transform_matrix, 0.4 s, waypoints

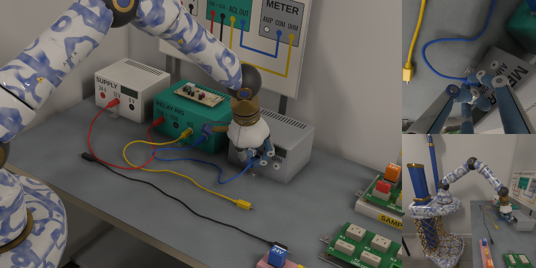R 626 -220 48, 32 0 -95, 95 -1 32, 17, tips 0 27 106, 11 -1 141, -12 -1 141. Base. Camera -470 -754 863, 72 45 -53, 55 -83 6
matrix: 0.006 0.948 0.317 0.626 1.000 -0.006 0.002 -0.220 0.004 0.317 -0.948 0.048; gripper: 0.017; thumb: 0.000 0.027 0.106; index: 0.011 -0.001 0.141; middle: -0.012 -0.001 0.141
base: 0.000 0.000 0.000

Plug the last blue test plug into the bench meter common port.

matrix: 0.005 0.948 0.317 0.626 1.000 -0.006 0.002 -0.220 0.003 0.317 -0.948 0.048; gripper: 0.028; thumb: 0.000 0.026 0.105; index: 0.019 0.004 0.140; middle: -0.020 0.004 0.140
